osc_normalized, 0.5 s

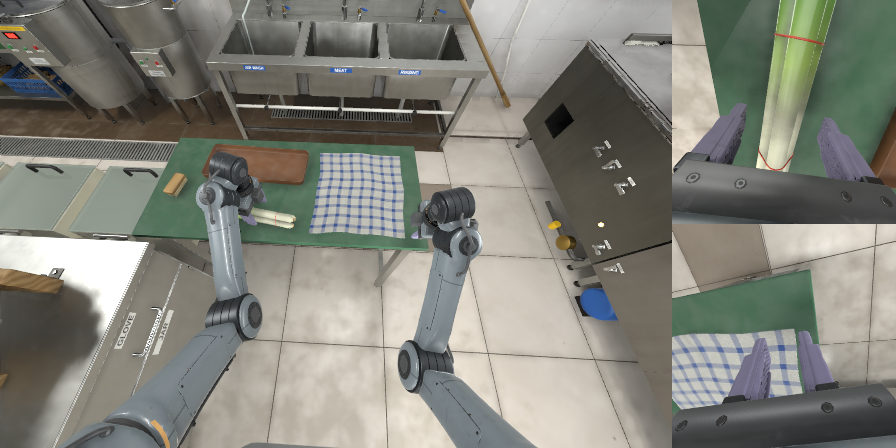R 527 -226 83, 21 1 -98, -98 2 -21, 32. L 583 283 54, 2 0 -100, 99 -16 2, 78. Base. Camera 223 3 691, 45 2 -89, 5 -100 0

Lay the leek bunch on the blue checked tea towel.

[0.000, 0.000, 0.000, 0.000, 0.000, 0.000, 0.31, 0.000, 0.000, -0.254, -0.007, 0.025, 0.000, -0.66, 0.000, 0.000, 0.000]
